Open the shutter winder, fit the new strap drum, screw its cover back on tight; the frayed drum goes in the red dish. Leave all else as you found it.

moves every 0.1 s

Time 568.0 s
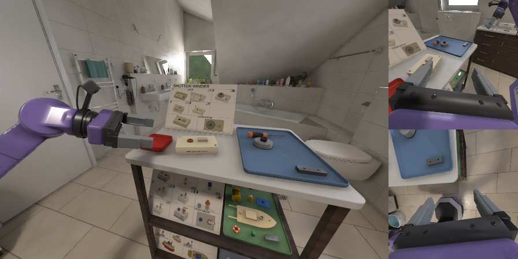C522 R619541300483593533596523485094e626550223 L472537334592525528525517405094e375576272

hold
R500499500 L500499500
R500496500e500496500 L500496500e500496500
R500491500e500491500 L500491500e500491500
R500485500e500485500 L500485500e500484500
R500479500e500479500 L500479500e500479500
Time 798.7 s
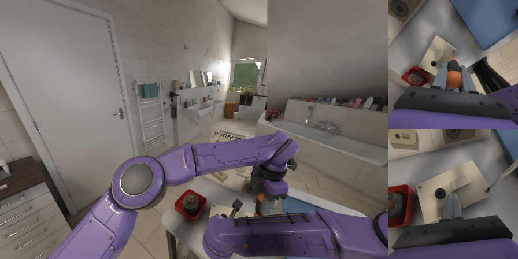C522 R536637335535573559586501448000e594569284 L555599326500600500516500401028e475551302

L500501502500420500500
L500501502500420500500
L500501501500421500500
L500501501500421500500
L500501501500420500500e500497498
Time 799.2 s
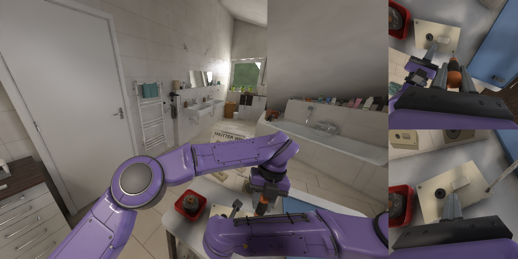C522 R536637335535573559586501448000e594569284 L555599326500600501598500482028e475551302

L500501501500420500500
L500501503499420500500
L500501503499422500500
L501501503499430500500
L501502501500443500500
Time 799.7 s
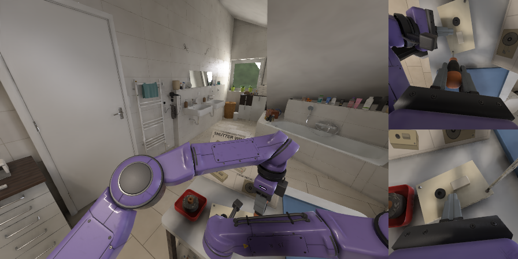C522 R536637335535573559586501448000e594568284 L555599326500600500561500580028e475551302

L501505501500463500500
L500507501500485500500
L500507503499518500500
L500505502500547500500
L500503503500567500500
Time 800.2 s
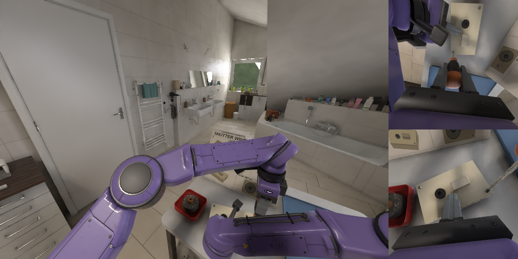C522 R536637335535573559586501448000e594569284 L555601326500600500550500586028e474551303

L501503503500576500500
L502503503500579501500
L502503503500580501500
L501503503500580500500
L501503502500579500500
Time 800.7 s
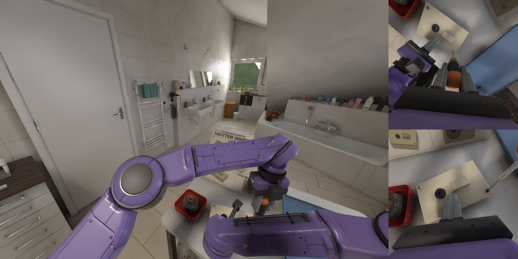C522 R536637335535573559586501448000e594569284 L555601326500600500600500497028e475552303

L501503502500579500500
L501503502500579500500
L501503504499580500500
L501503504499580500500
L501503504499580500500
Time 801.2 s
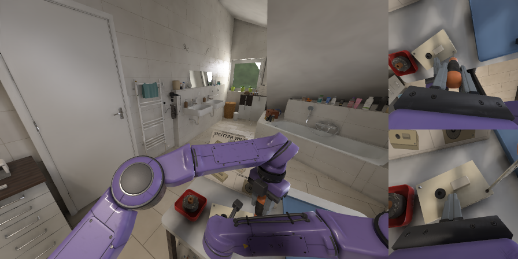C522 R536637335535573559586501448000e594569284 L555601326500600500543500410028e475552303

L501503502500579500500
L502503502500579500500
L501503502500579500500
L501503502500580500500
L501503502500580500500
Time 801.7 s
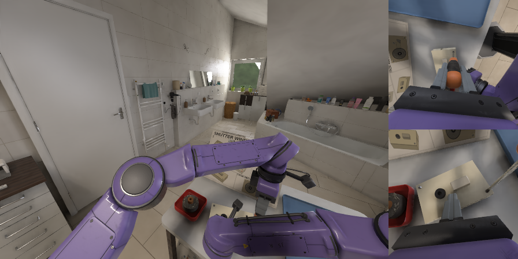C522 R536637335535573559586501448000e594569284 L555601326500600500439500421028e475552303

L501503502500580500500
L500503502500579500500
L500503502500579500500
L500503502500575500500
L502503502500555501500
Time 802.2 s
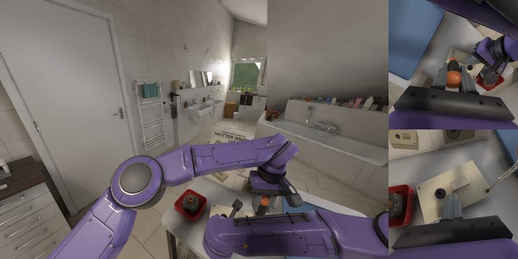C522 R536637335535573559586501448000e594569284 L555601326501600500402501518028e474552303

L502503502500532501500
hold
hold
hold
hold
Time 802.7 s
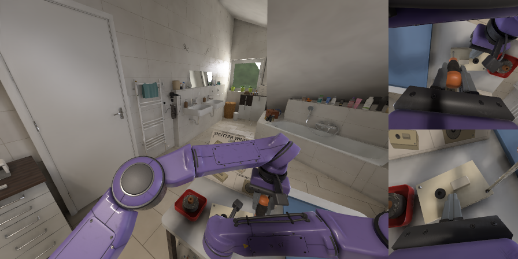C522 R536637335535573559586501448000e594569284 L555601325500600500410500544028e475552303

L501500502500495500500
L501497502500487500500
L501496502500466500500
L501496502500445500500
L501499503500429500500e500497497
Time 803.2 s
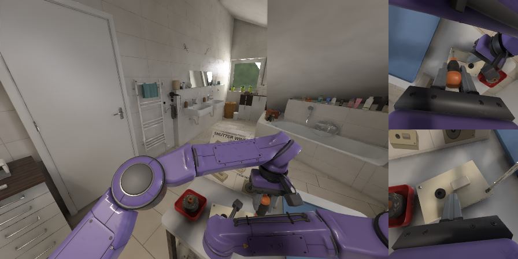C522 R536637335535573559586501448000e594568284 L555600325500600501401500516028e475551302

L500501503500423499500
L500501503500421499500
L500501502500421499500
L501500504499420500500
L501501503500420500500
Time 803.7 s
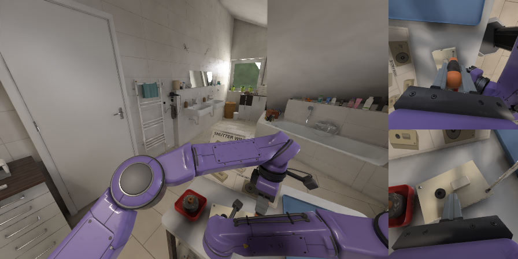C522 R536637335535573559586501448000e594569284 L555599325500600500440500420028e475551302

L501501503500420500500
L500502502500420500500
L500501503500420500500
L500501502500420500500
L500501502500420500500
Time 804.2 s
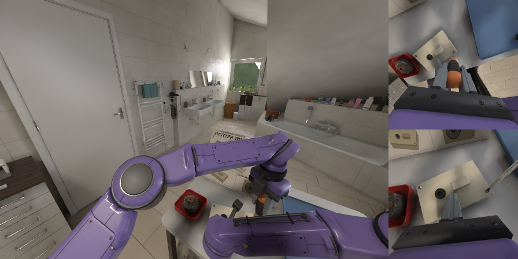C522 R536637335535573559586501448000e594569284 L555600326500600500556500417028e475551302

L500501502500420500500
L500501502500420500500
L500501502500420500500e499497498
L500501501500420500500
L500501501500420500500
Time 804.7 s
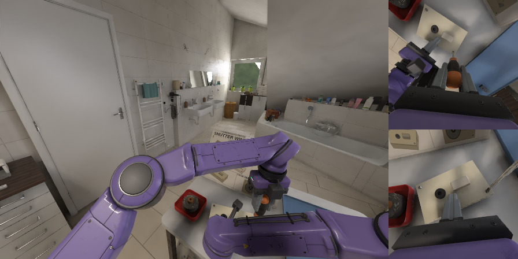C522 R536637335535573559586501448000e594569284 L555600326500600501599500515028e475551302

L500501501500420500500
L501501502500422500500
L501501502500431500500
L501502503499443500500
L501505503499463500500
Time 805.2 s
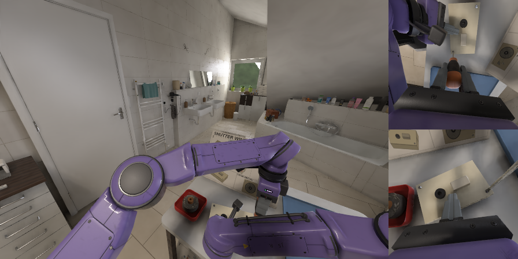C522 R536637335535573559586501448000e594569284 L555600326500600500543500590028e475551302

L500508503
hold
hold
L500504502500500500500
L501504502
